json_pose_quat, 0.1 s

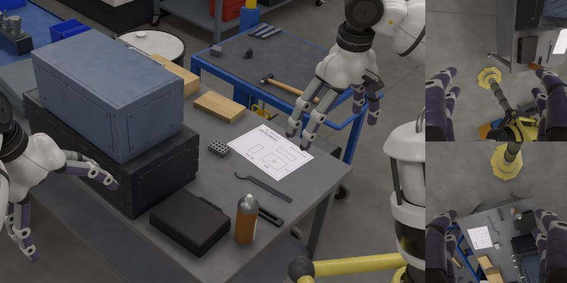R 571 0 485, 0 0 -100, -37 93 0, 202, tips 29 -117 235, 29 116 235, -29 116 235, -29 -116 235. L 415 692 399, 13 -32 -94, 54 -77 34, 202, tips 29 117 235, 29 -117 234, -29 -117 234, -29 117 234. Camera -424 526 1269, 76 -15 -63, -16 -99 5
{"right": {"position": [0.571, 0.000, 0.485], "rotation": [0.000, -0.186, 0.983, 0.002], "gripper": 0.202, "thumb": [0.029, -0.117, 0.235], "index": [0.029, 0.116, 0.235], "middle": [-0.029, 0.116, 0.235], "ring": [-0.029, -0.116, 0.235]}, "left": {"position": [0.415, 0.692, 0.399], "rotation": [0.176, 0.940, 0.292, 0.012], "gripper": 0.202, "thumb": [0.029, 0.117, 0.235], "index": [0.029, -0.117, 0.234], "middle": [-0.029, -0.117, 0.234], "ring": [-0.029, 0.117, 0.234]}}

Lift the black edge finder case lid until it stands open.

{"right": {"rotation": [0.000, -0.186, 0.983, 0.000]}, "left": {"position": [0.410, 0.692, 0.386], "rotation": [0.194, 0.936, 0.293, 0.004]}}
